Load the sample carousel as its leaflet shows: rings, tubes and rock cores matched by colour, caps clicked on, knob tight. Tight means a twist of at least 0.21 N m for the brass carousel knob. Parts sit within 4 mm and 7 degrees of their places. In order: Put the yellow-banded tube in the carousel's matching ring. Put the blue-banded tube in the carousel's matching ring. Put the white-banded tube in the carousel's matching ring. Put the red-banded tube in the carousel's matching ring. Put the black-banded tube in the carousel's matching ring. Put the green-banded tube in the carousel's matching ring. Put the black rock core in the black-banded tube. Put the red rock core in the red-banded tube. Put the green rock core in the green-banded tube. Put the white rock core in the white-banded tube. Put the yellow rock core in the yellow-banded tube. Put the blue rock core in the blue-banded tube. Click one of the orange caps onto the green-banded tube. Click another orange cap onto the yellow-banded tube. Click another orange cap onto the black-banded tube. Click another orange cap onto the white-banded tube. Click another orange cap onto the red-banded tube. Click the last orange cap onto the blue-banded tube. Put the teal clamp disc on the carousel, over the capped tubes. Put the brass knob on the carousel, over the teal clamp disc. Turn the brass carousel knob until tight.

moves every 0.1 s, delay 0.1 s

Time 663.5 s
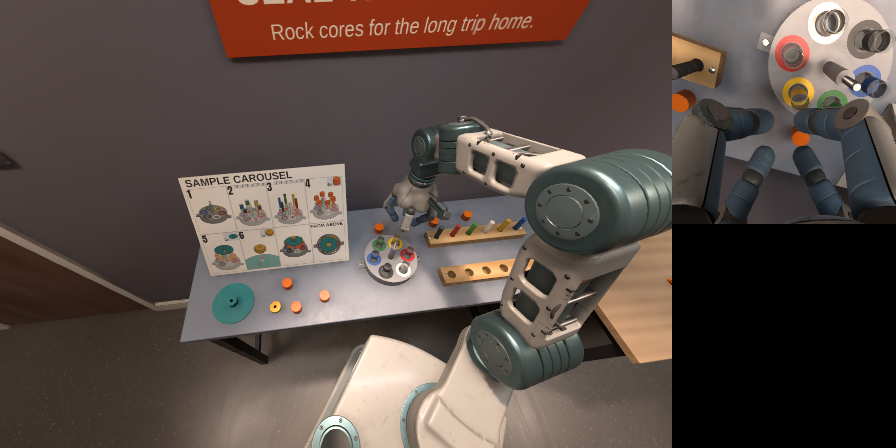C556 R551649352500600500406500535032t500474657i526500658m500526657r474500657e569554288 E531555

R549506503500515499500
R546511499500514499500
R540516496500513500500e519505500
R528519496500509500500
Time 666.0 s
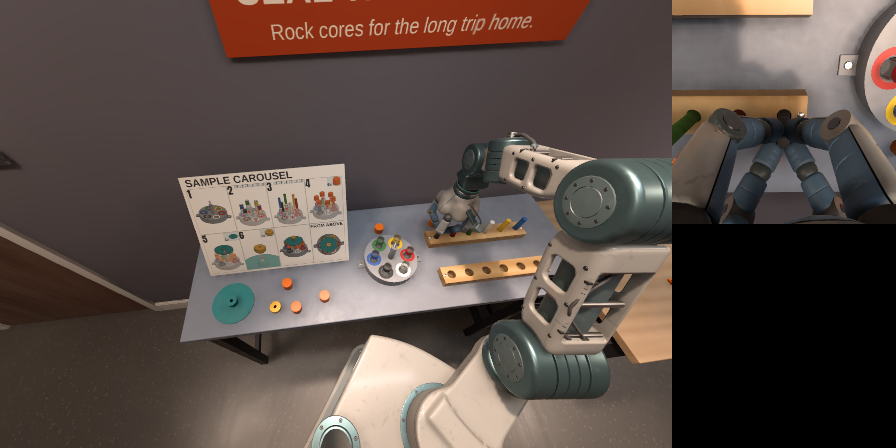C556 R580660352500600500422500562008t500487657i513500657m500514657r485500657e580557291 E531555

R497475498i485500492
R492468494500502500500
R483466488500506500500
R473469481500509500500
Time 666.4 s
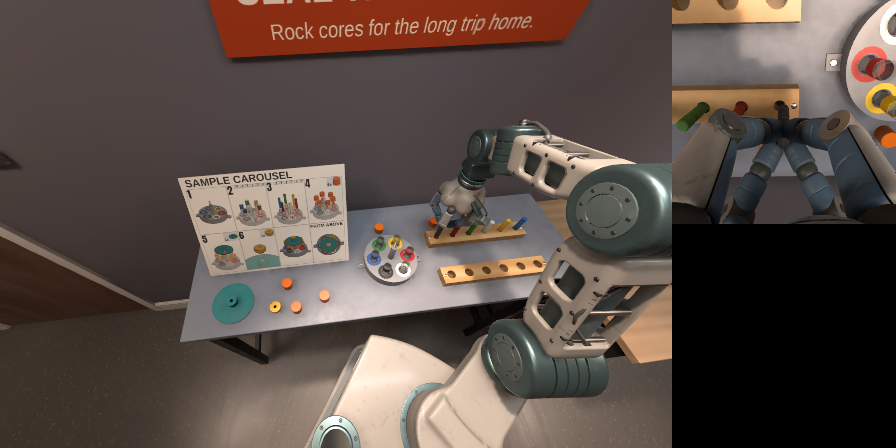C556 R577649350500600500423500564008t500487657i513500657m500514657r485500657e580555286 E531555

R466474477500511500500
R462480474499513500500
R460485472499514500500
R459489471499514500500
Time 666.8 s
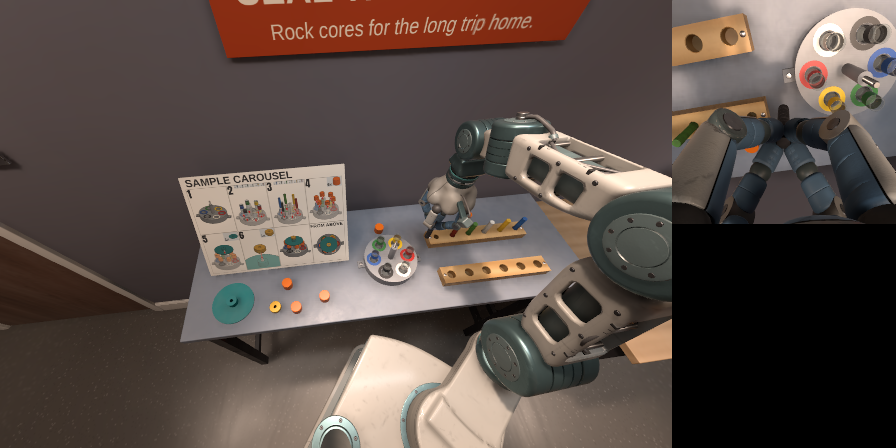C556 R563639341500600501435500576008t500487657i513500657m500514657r485500657e576550274 E531555

R458492471499514500500
R458496471499514501500
R461501473499513501500
R465506476499512501500
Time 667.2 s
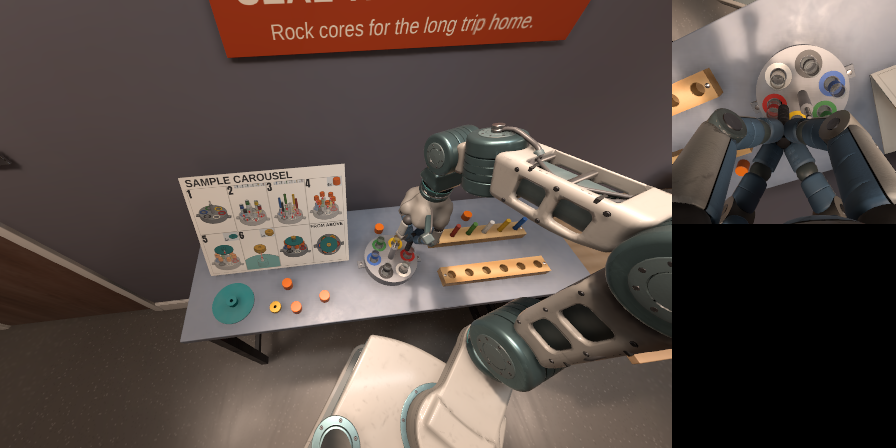C556 R545636328500600501452499588008t500487657i513500657m500514657r485500657e574549266 E531555

R473511482499509500500
R483513489499505500500
R492511494500502501500
R498506498500501501500
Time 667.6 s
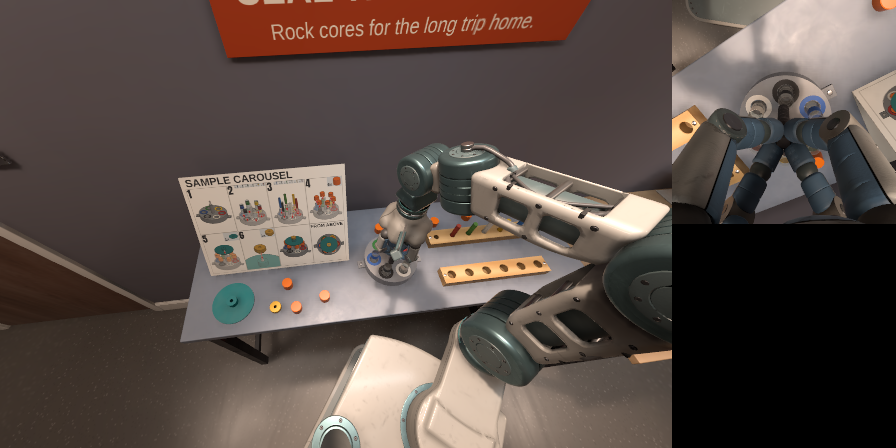C556 R536640322501600500462500593008t500487657i513500657m500514657r485500657e573549265 E531555

hold
hold
R500499500
R500500500
R499502500
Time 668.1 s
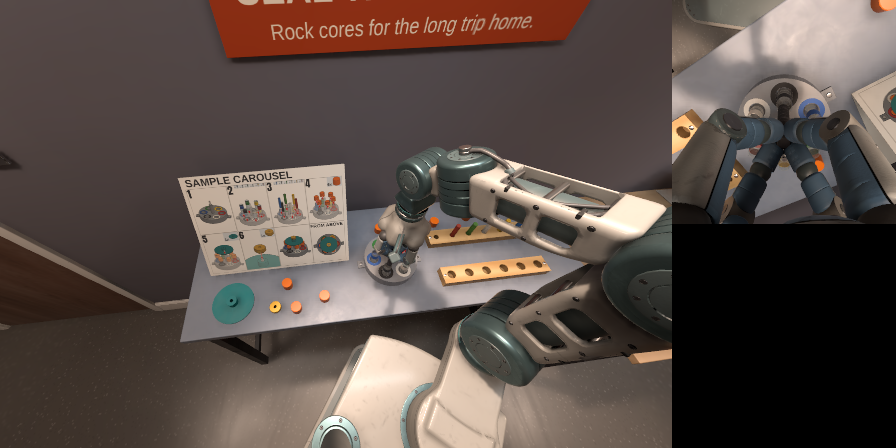C556 R535641322500600500463500593008t500487657i513500657m500514657r485500657e572549266 E531555

R500508500
R500516500t500508496
R500522500
R500526500
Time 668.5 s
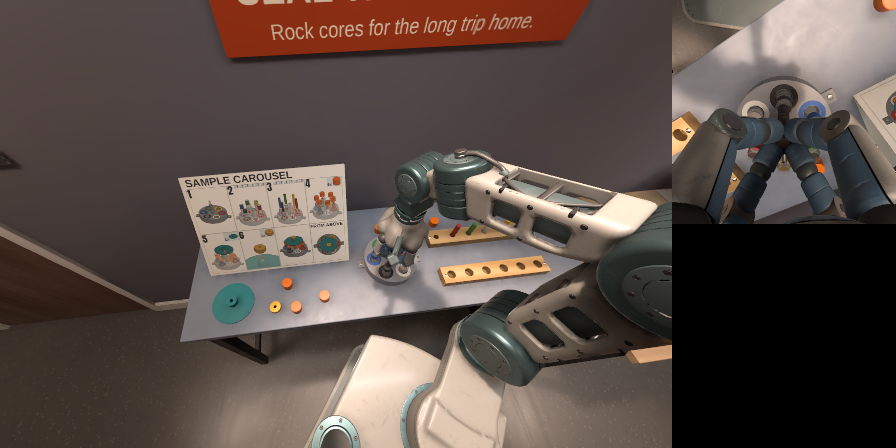C556 R535645322500600500463500593008t500487657i513500657m500514657r485500657e571549267 E531555

R500525500
R500522500
R500517500
R500512500
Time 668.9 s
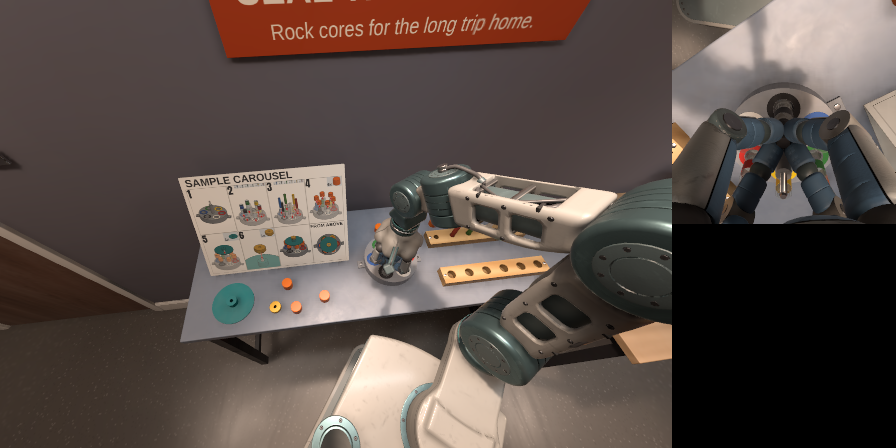C556 R535655322500600500463500593008t500487657i513500657m500514657r485500657e568549272 E531555

R501507500
hold
hold
hold
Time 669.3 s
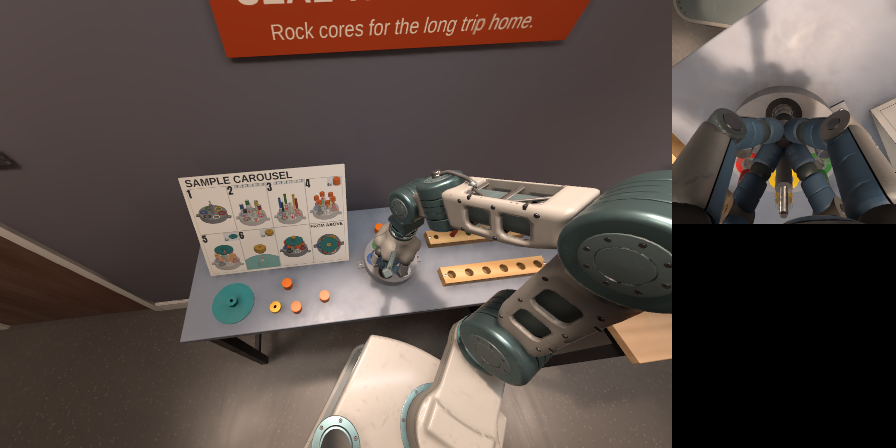C556 R535659322500600500463500593008t500487657i513500657m500514657r485500657e567550274 E531555

R500501500t500506497i488500494m500489494r511500494
Rt500502499i496500498m500496498r504500498
Rt500499500i501500500m500501500r499500500
R500498500t500497500i503500500m500503500r497500500
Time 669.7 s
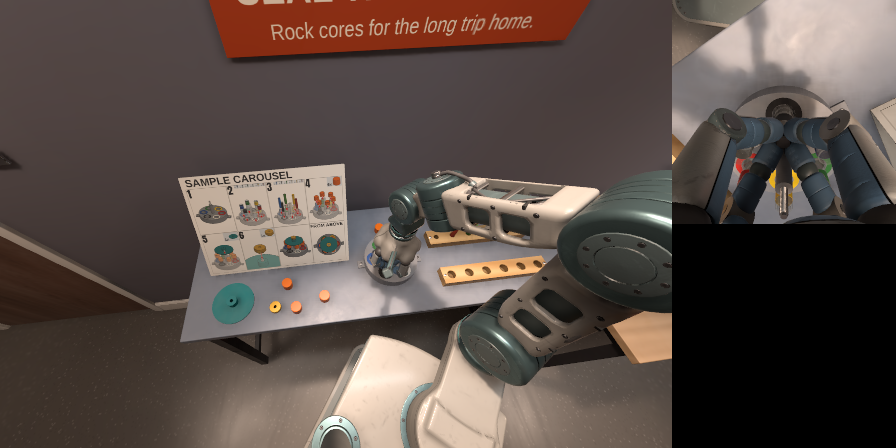C556 R535659322500600500463500593010t500486657i513500658m500515657r485500657e567550274 E531555

R500489500t500495500i505500500m500505500r495500500
R502477501t500492500i510500500m500507500r493500500
R510465505500497500500t500494501i508500500r495500500
R520460511500495500500i505500500m500503500
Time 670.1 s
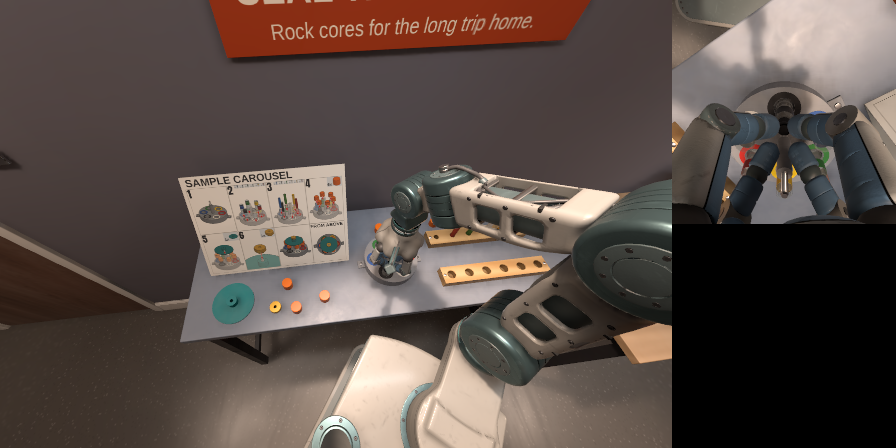C556 R536652322500600500462500593022t500479657i520500658m500520657r479500657e569549271 E531555

R532466518500492500500i501500500m500501500
R542476523499489500500
R548488526499487499500
R550498528500487499500
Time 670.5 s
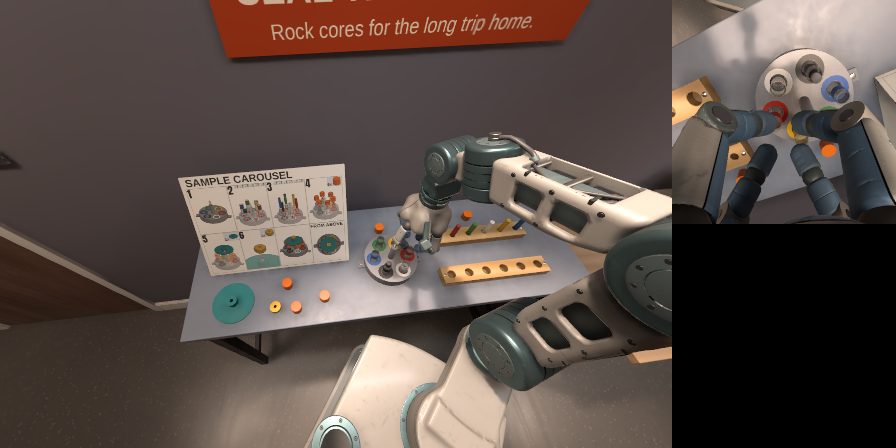C556 R550639330499600500450500587026t500477658i523500658m500522657r477500657e574549266 E531555

R549505528500487499500
R549510528500488500500
R549515527501488500500
R548519526501488499500
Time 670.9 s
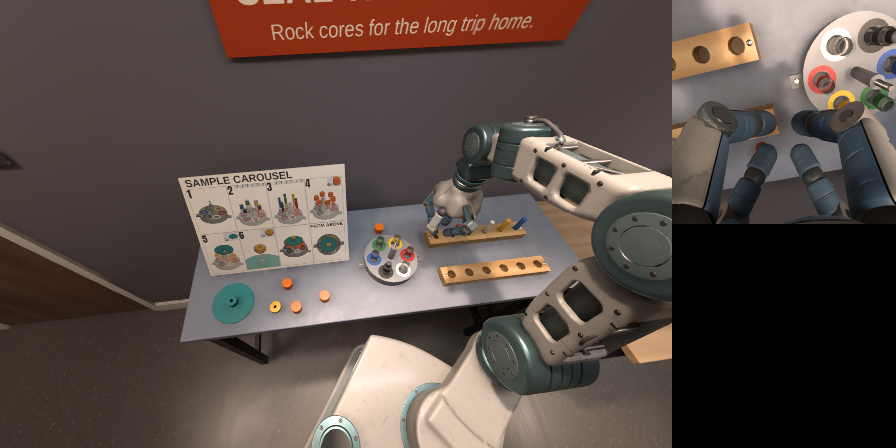C556 R571642342499600499435500576026t500477658i523500658m500522657r477500657e577550274 E531555

R545523525501488499500
R541527523501489499500
R531528518501492499500
R520526511501495499500
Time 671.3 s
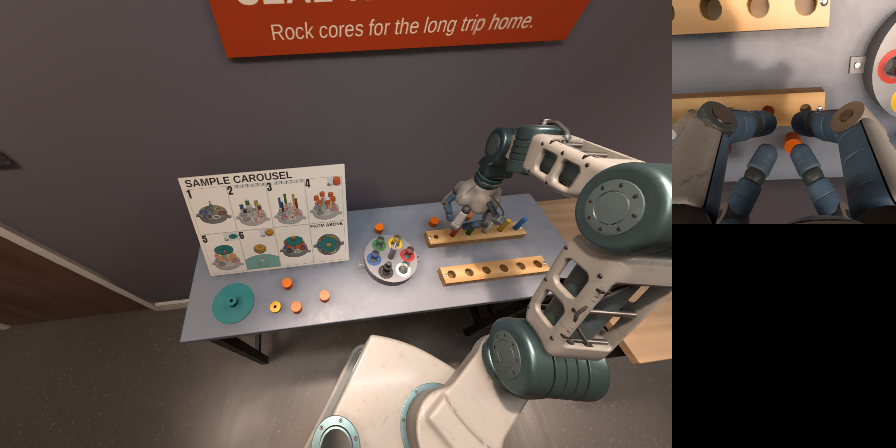C556 R589652351500600499423500564026t500477658i523500658m500522657r477500657e583555286 E531555

R509521505
R503515502
R500508500
hold
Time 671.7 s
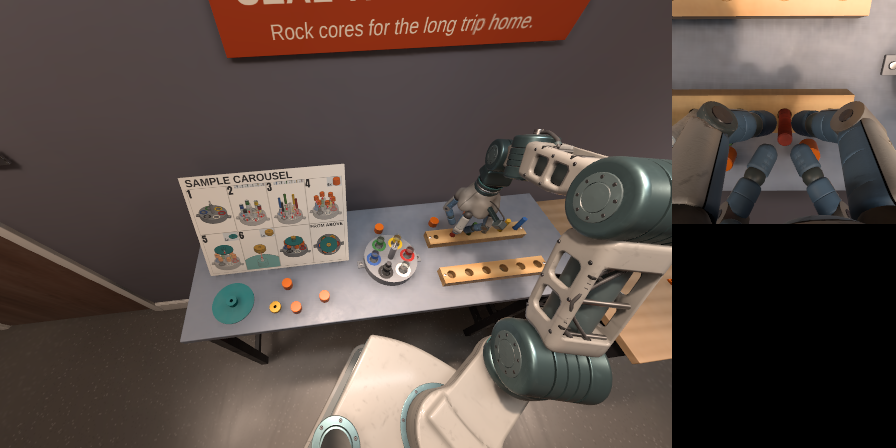C556 R593660354500600500422500562026t500477658i523500658m500522657r477500657e585558292 E531555

hold
R500500500
Rt500506500i494500500m500495500r505500500
hold
Rt500506500i494500500m500495500r505500500
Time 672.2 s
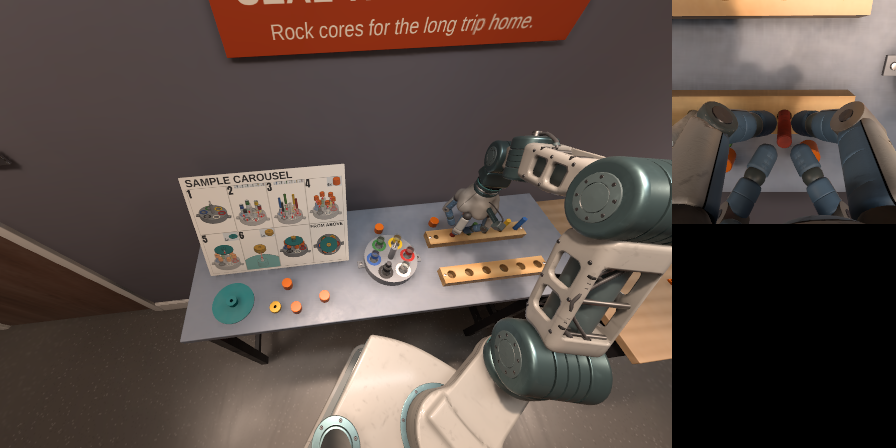C556 R593660354500600500422500562024t500478658i522500658m500522657r478500657e585558292 E531555

Rt500506500i494500500m500495500r505500500
Rt500506500i494500500m500495500r505500500
Rt500506500i494500500m500495500r505500500
Rt500502499i498500499m500498499r501500499
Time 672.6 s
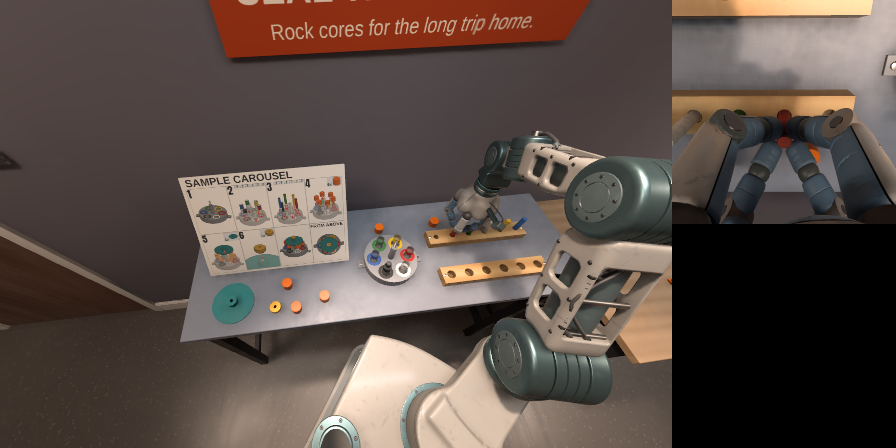C556 R593660354500600500422500562011t500486658i515500658m500516658r484500658e585558292 E531555

Rt500505497i492500496m500492496r507500496
Rt500509494i487500492m500487492r513500493
Rt500511493i484500490m500484490r516500491
R500498500t500511494m500484491r515500492
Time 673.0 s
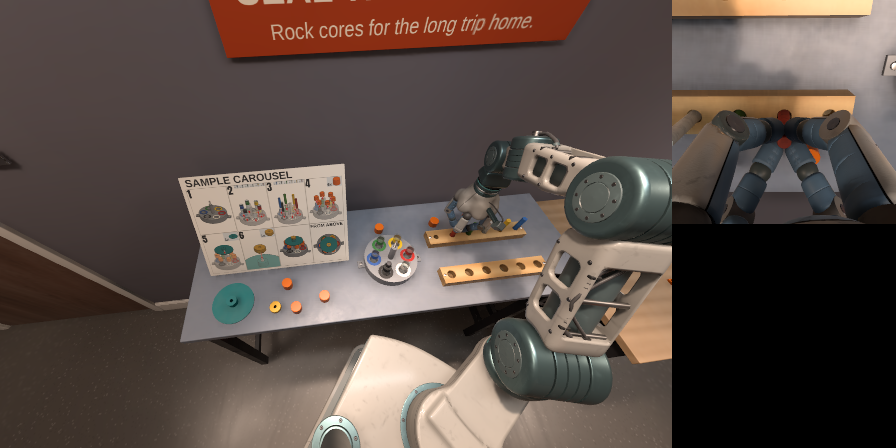C556 R593660354500600500422500562009t500487658i513500658m500515657r485500657e585558292 E531555

R500490500m500485492
R499481500t500510495i485500492
R495472498
R489466495
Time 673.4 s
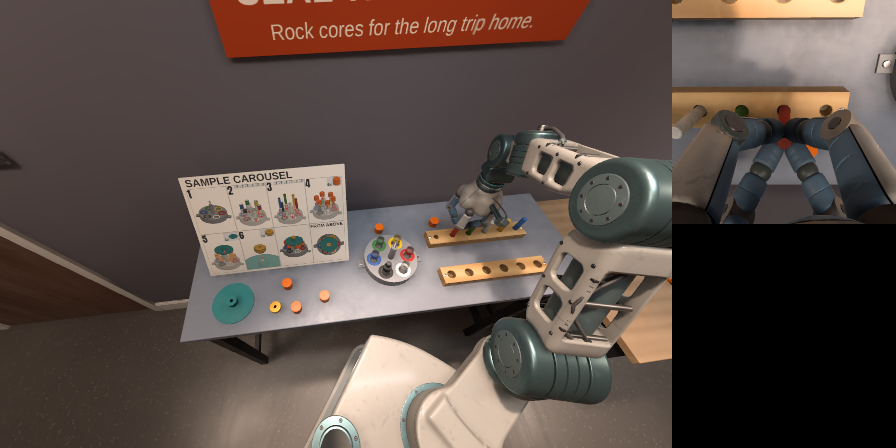C556 R593655353500600500422500562008t500488657i513500657m500515657r486500657e585557290 E531555

R477466490e494491479
R467471484
R461479481
R457485480
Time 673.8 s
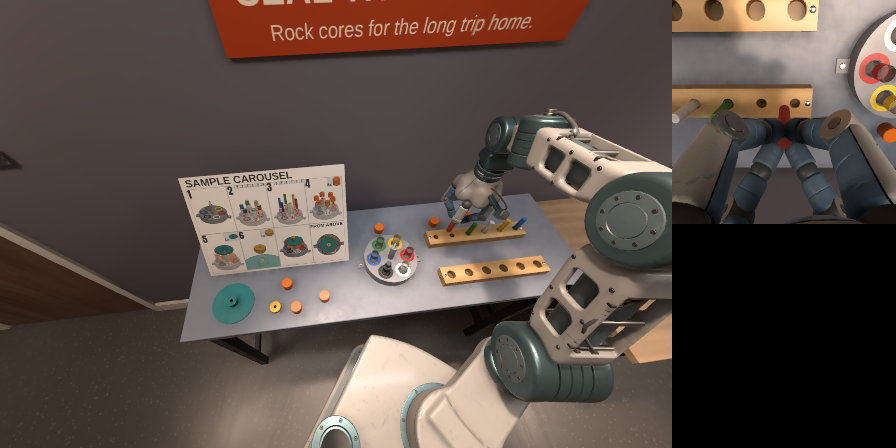C556 R582642349501600501422500562008t500488657i513500657m500515657r486500657e582553281 E531555

R455491480
R456495479
R459499480
R464503483
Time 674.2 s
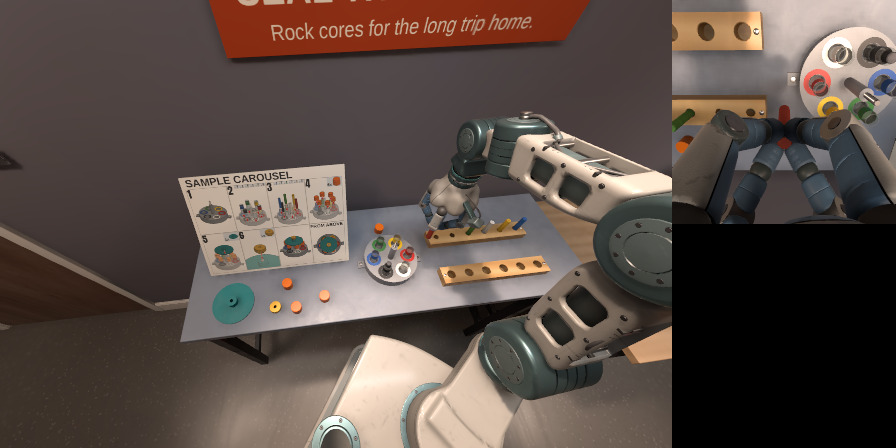C556 R564638340501600501422500562008t500488657i513500657m500515657r486500657e577550273 E531555

R474507488
R483509492
R492506496
hold
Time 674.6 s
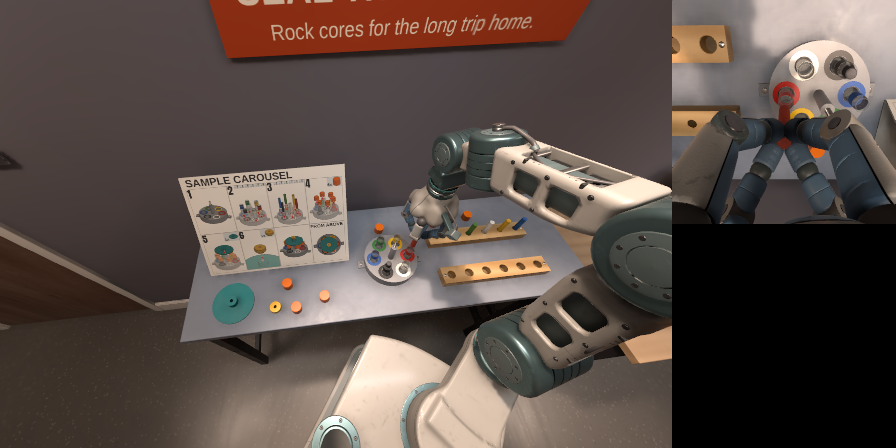C556 R553641335501600500422500562008t500488657i513500657m500515657r486500657e574550271 E531555

hold
hold
R501501500
R501504500
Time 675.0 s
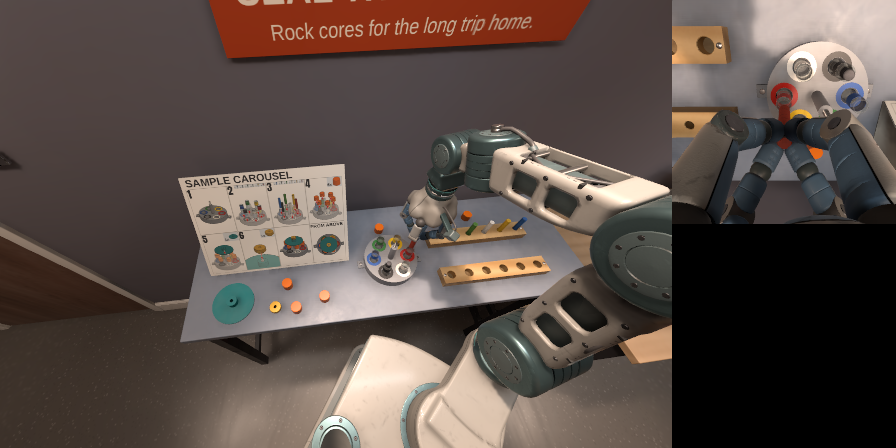C556 R553641335500600500422500562008t500488657i513500657m500515657r486500657e574550271 E531555

R501512500
R500519500
R500525500
R500526500
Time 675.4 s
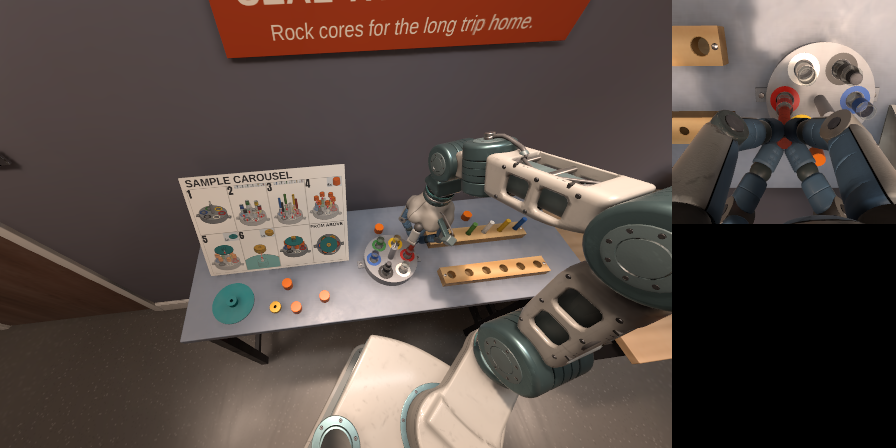C556 R553647335500600500422500562008t500488657i513500657m500515657r486500657e574550273 E531555

R500524499
R500520500
R500514500
R500509500
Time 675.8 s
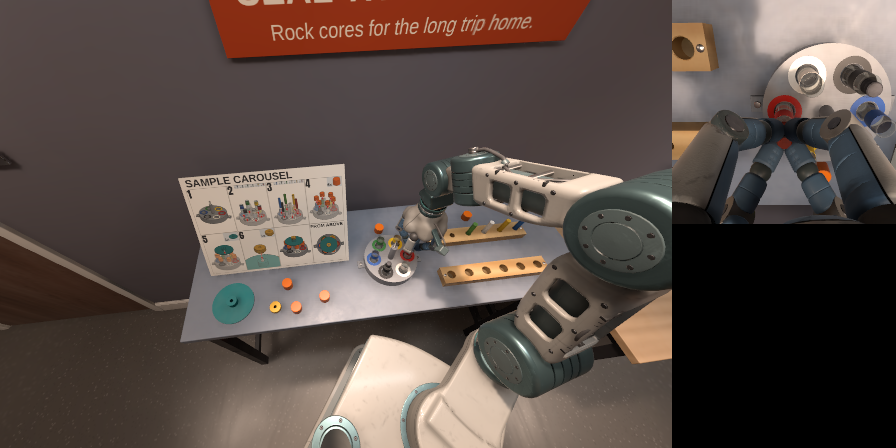C556 R553657335500600500422500562008t500488657i513500657m500515657r486500657e572551278 E531555

R500505499
hold
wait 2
R500500500t500505497i492500496m500492496r507500496
R500501500t500499500i501500500m500499500r501500500
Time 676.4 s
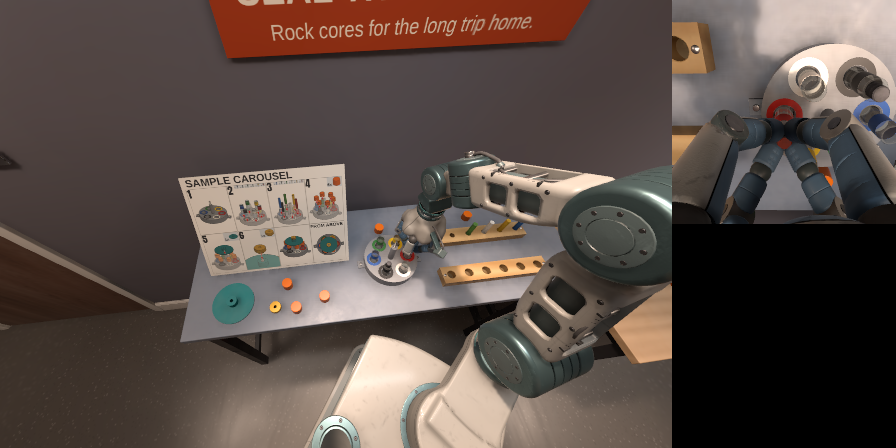C556 R553659335500600500422500562008t500488657i513500657m500515657r486500657e572552279 E531555

Rt500498500i502500500m500502500r498500500
R500499500t500496500i504500500m500504500r496500500
R502491501t500492500i508500500m500508500r492500500
R505482502t500492500m500508500r492500500
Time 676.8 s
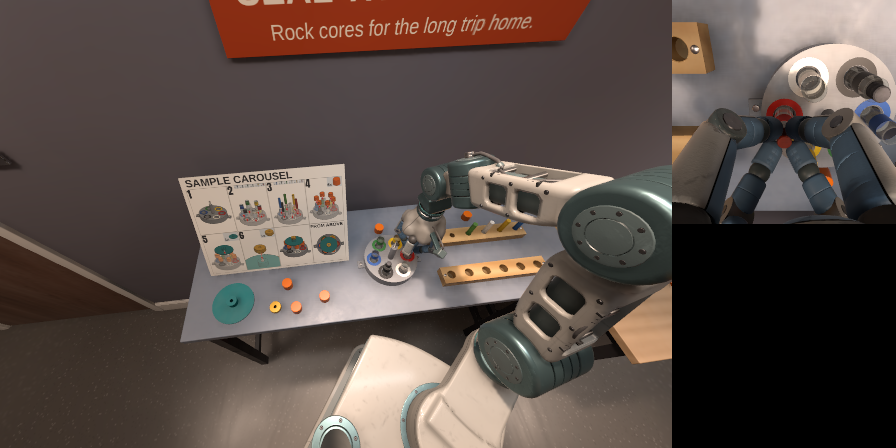C556 R553659335500600500422500562013t500485657i516500658m500517657r483500657e572552279 E531555

R518479507t500495500i505500500m500504500r496500500
R531481512
R542486516m500499500
R548491518
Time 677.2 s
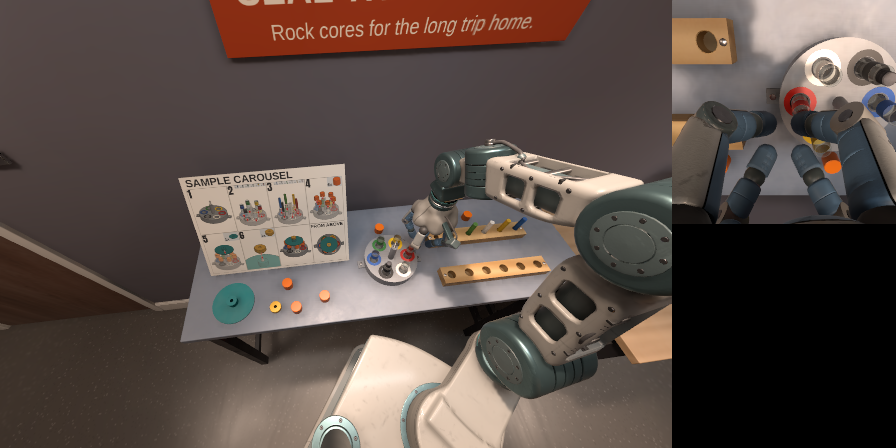C556 R561651338500600500422500562027t500478657i522500658m500523657r477500657e575551276 E531555

R550496519
R550499519500500500500
R550502519
R549505519
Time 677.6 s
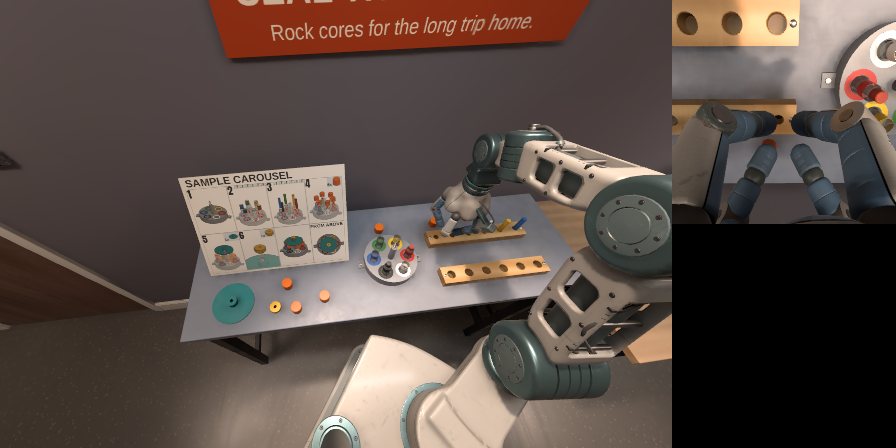C556 R581649346500600500421500562026t500478657i522500658m500523657r477500657e581553280 E531555

R547510519
R544514517
R533518512
R519519507
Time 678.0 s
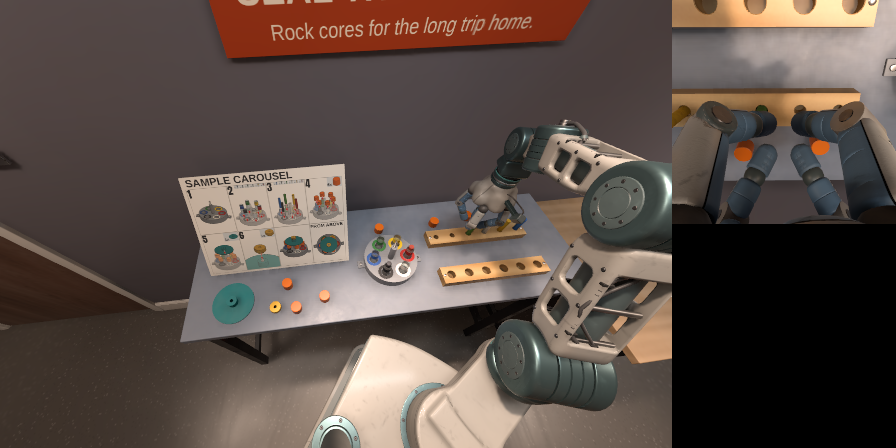C556 R601653353499600499421500562026t500478657i522500658m500523657r477500657e589558289 E531555

R507517504
R502513502
R500507500
hold
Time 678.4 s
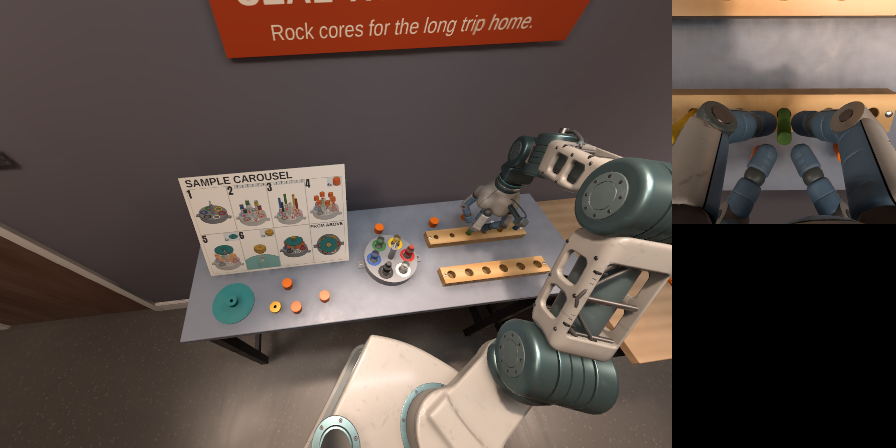C556 R607660355500600500421500562026t500478657i522500658m500523657r477500657e591561293 E531555

hold
R500500500
Rt500505500i495500500m500495500r504500500
hold
Rt500505500i495500500m500495500r504500500
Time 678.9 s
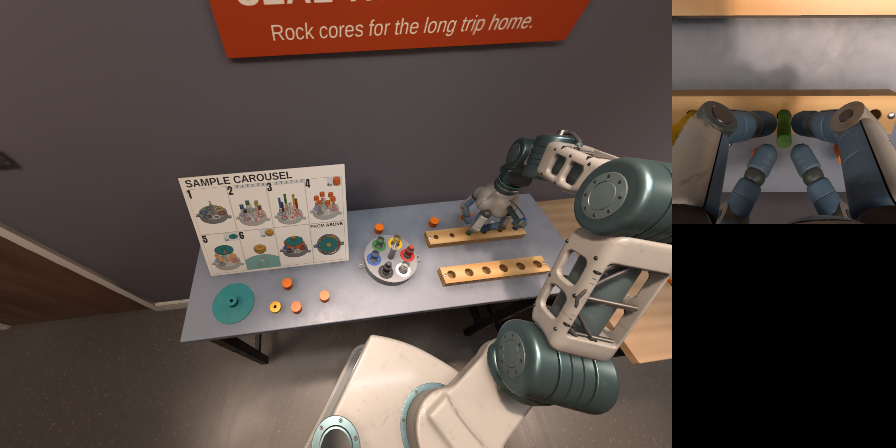C556 R607660355500600500421500562024t500478657i522500658m500522657r478500657e591561293 E531555

Rt500505500i495500500m500495500r505500500
Rt500505500i495500500m500495500
Rt500505500i495500500m500495500r505500500
Rt500501500i494500500m500499500r505500500
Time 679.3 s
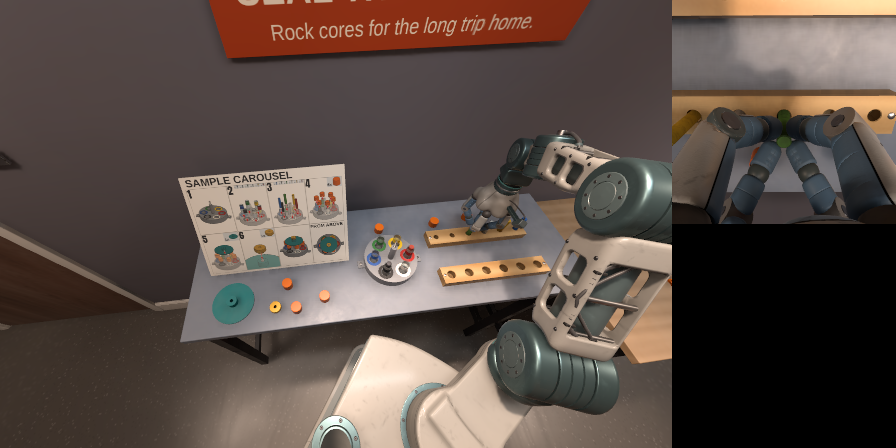C556 R607660355500600500422500562012t500485658i515500658m500516658r483500657e591561293 E531555

Rt500502499i498500499m500497499r501500499
Rt500506497i492500495m500491495r506500496
Rt500510495i487500492m500486492r512500493
R500498500t500511494i484500491m500483491r515500492
R500489500
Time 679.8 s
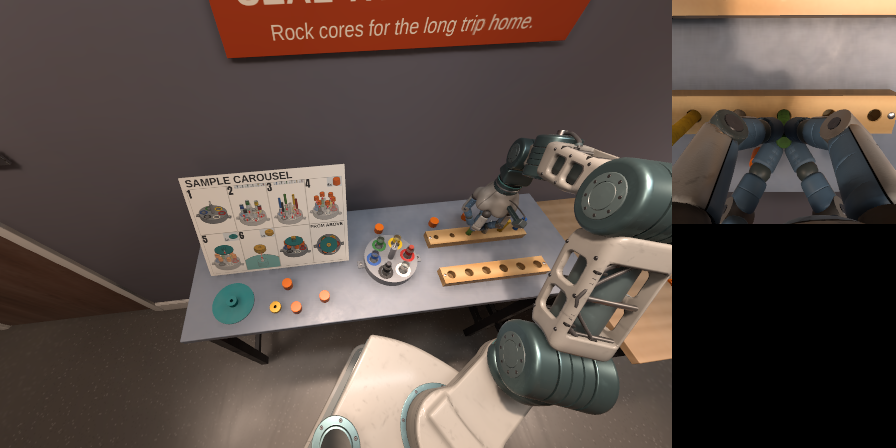C556 R607660355500600500422500562009t500487658i513500657m500514658r485500657e591561293 E531555

R499478500
R492467499500498500500
R482461497500496500500
R468464495500493500500
